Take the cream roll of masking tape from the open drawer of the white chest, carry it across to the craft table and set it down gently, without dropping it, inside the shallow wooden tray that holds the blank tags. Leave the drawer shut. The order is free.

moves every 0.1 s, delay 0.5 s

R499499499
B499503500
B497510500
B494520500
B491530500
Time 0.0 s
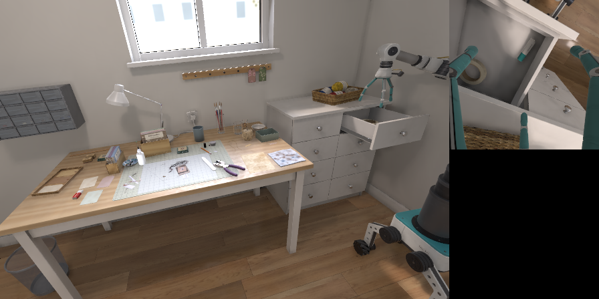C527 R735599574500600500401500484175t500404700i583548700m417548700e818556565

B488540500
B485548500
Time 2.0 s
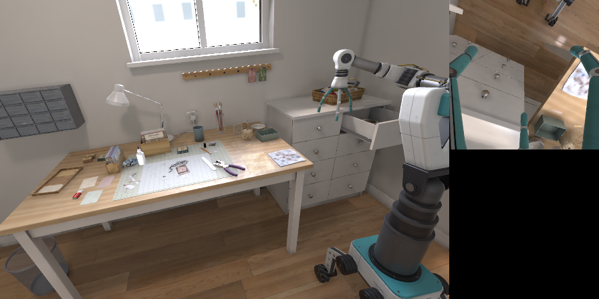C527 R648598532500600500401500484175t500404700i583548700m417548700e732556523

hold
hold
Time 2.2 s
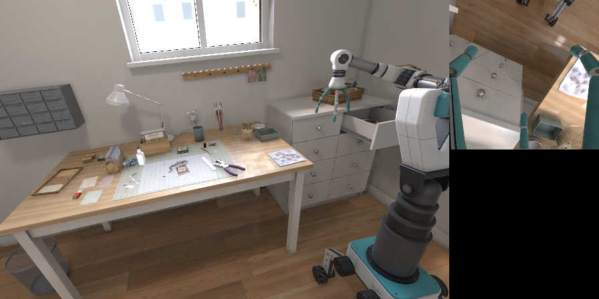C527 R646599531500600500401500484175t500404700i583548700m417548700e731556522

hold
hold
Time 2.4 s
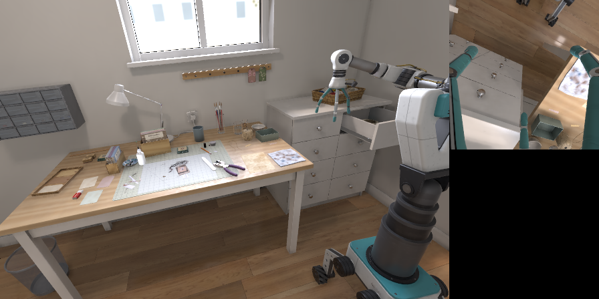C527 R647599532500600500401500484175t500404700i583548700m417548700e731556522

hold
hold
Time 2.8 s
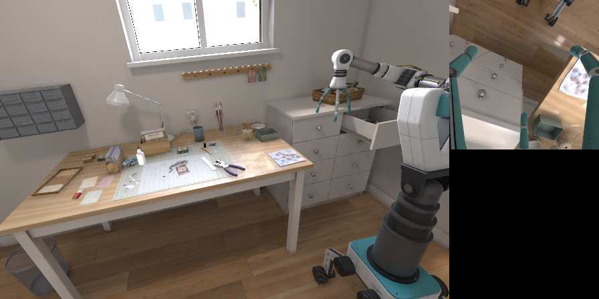C527 R647599531500600500401500484175t500404700i583548700m417548700e730556522

R543506517503488498500t500512500i490494500m510494500e545476491
R547506518503487498500t500511500i490495500m510495500e547474488
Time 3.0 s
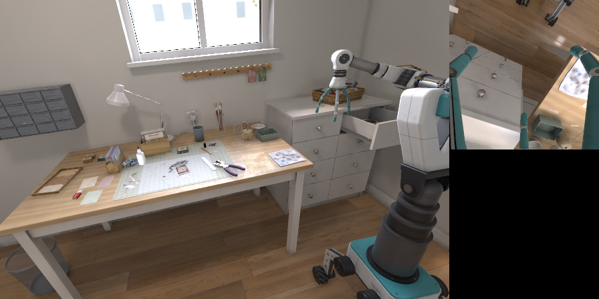C527 R647599531500600500401500484175t500404700i583548700m417548700e730556522

R546507518503487498500t500511500i491495500m509495500e547473485
R546507519503487498500t500511500i491495500m509495500e542480485
R545507518503487497500t500511500i491494500m509494500e539490485
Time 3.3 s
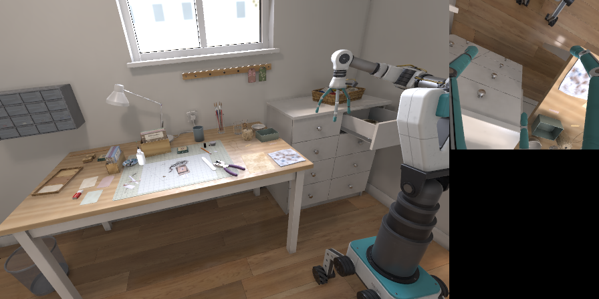C527 R650599533501600501402501481171t500408700i580546700m420546700e734554522

R545507518503487497500t500511500i491494500m509494500
R545507519503487497500t500511500i490494500m509494500
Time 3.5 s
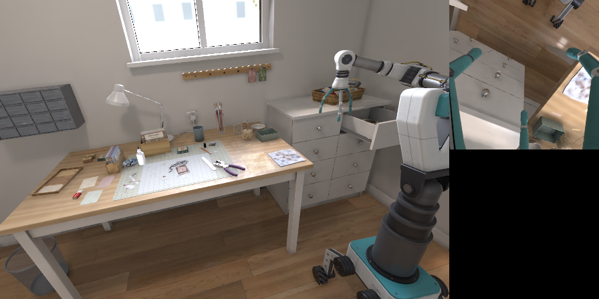C527 R656600536502600502403502475157t500415700i574542700m426542700e742549520

R546507519503487497500t500511500i490495500m510495500
R546507518503487497500t500511500i490495500m510495500
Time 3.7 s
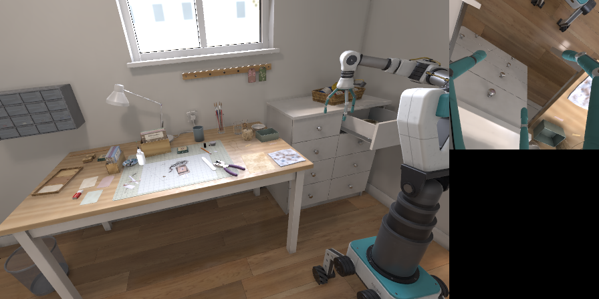C527 R664602540502600504405504468143t500423700i568539700m432539700e750545518

R546507518503488497500t500511500i490494500m510495500
R546507518503488497500t500511500i490494500m510494500
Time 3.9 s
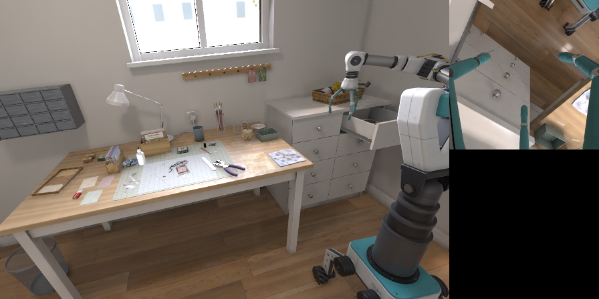C527 R674603544504600507409506459125t500432700i560534700m440534700e756544516

R546507518504488497500t500512500i490494500m510494500
R546507518504487498500t500512500i490494500m510494500
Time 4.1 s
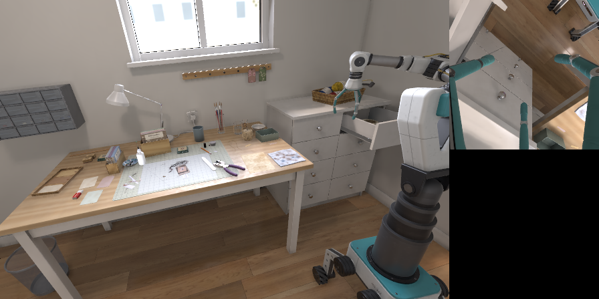C527 R680604547504600508411507454114t500438700i555532700m444532700e762545514

R546507518504487498500t500512500i490494500m510494500
R546506518503487497500t500512500i489494500m511494500
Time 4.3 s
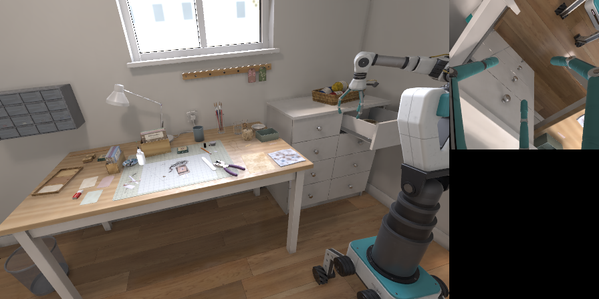C527 R688606551505599510415509448099t500445700i549528700m451528700e767546511

R546507519503487497500t500506500i490495500m510494500
R545507519503487497500t500504500i495497500m505497500
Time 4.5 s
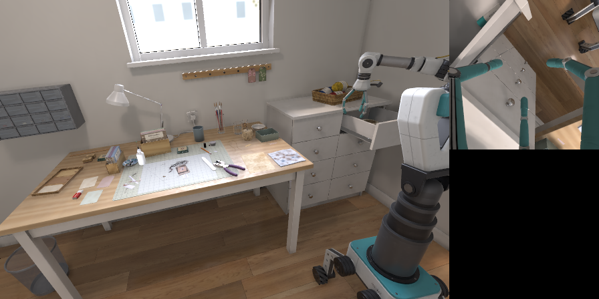C527 R695607555505599512419512442084t500453700i542524700m458525700e773547508

R546507518503487497500t500505499i496497499m504497499
R546506518504487497500t500502500i499499500m501499500
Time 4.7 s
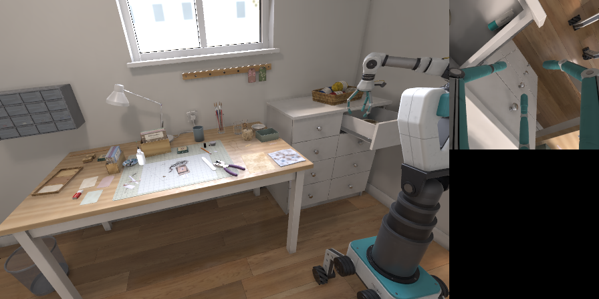C527 R705609559505599515425514435064t500463700i534520700m466520700e778548505

R546506518504488497500
R546507518504488498500
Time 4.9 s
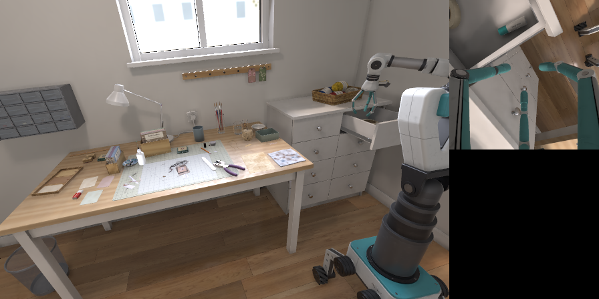C527 R711610562506598517429516431052t500469700i529517700m471517700e782549502

R546507518503488498500
R546508518503487497500
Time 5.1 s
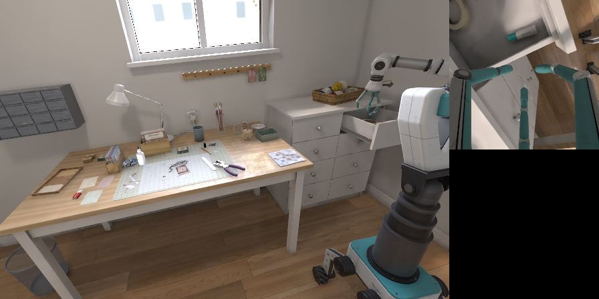C527 R721612567505598519437518425044t500472700i525514700m475515700e786550499

R545509519504487497500
R543514519504487496500
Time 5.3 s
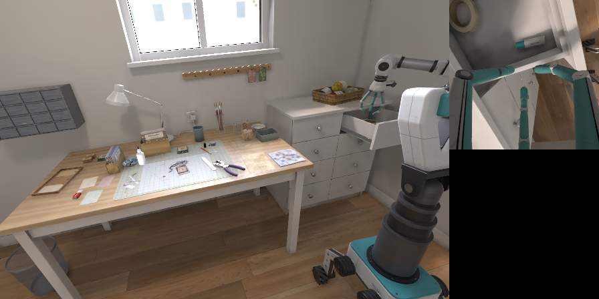C527 R728613571505597522443521421043t500472700i524514700m475514700e790551495

R539520520504487496500
R532528520504486496500
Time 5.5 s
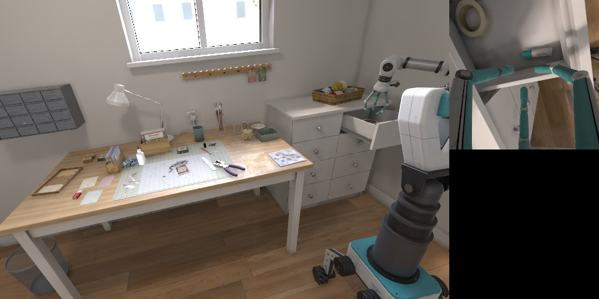C527 R734614573505597524447522418044t500472700i525514700m475514700e793553492

R526534521504487496500
R521539520503487495500
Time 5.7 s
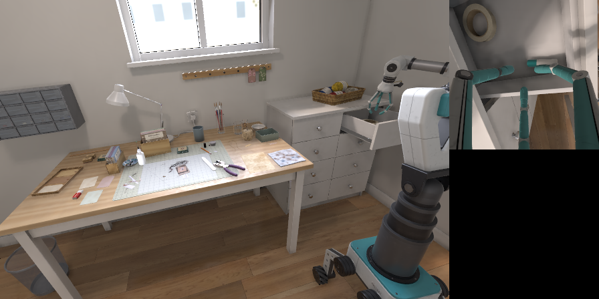C527 R742616577504597525454524415044t500472700i525514700m475514700e796554489

R518541519503488495500
R517542519503488495500
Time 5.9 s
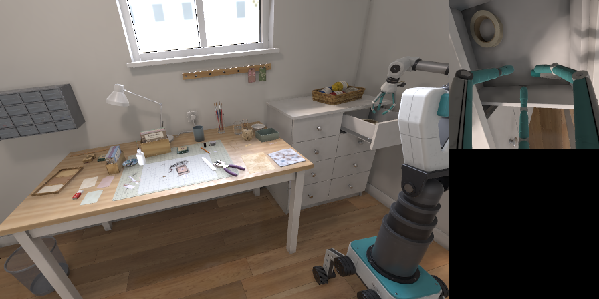C527 R751619582504596528463528411044t500472700i525514700m475514700e798555487

R516540517504489496500e496513505
R511528512503492497500
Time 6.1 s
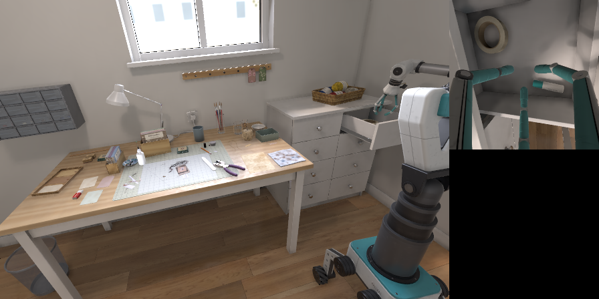C527 R754623585504595530469529410044t500472700i525514700m475514700e798557487

R505514506
hold
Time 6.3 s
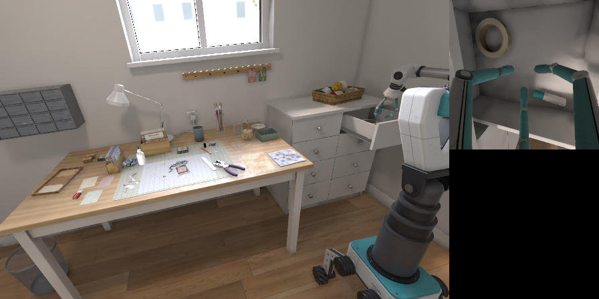C527 R759632590504595532478532408044t500472700i524514700m475514700e798559487

hold
hold
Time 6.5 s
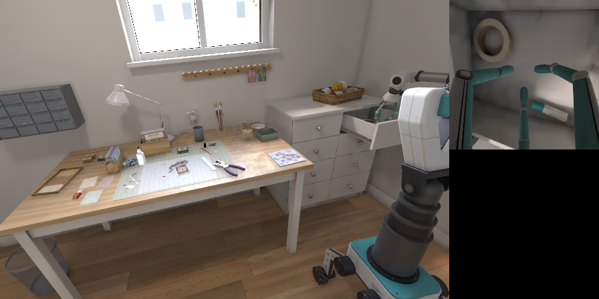C527 R761637592504594533483534407044t500472700i524514700m475514700e797562488

hold
hold
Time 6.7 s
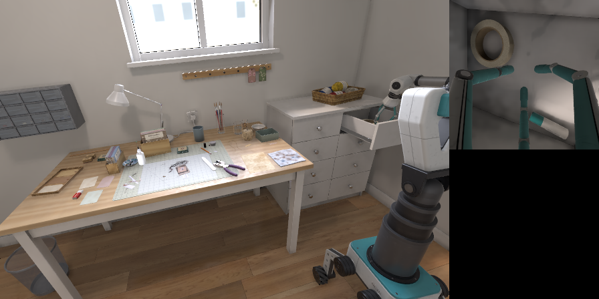C527 R763642595504594535488535407044t500472700i524514700m475514700e797563488

R498497498
R498496498
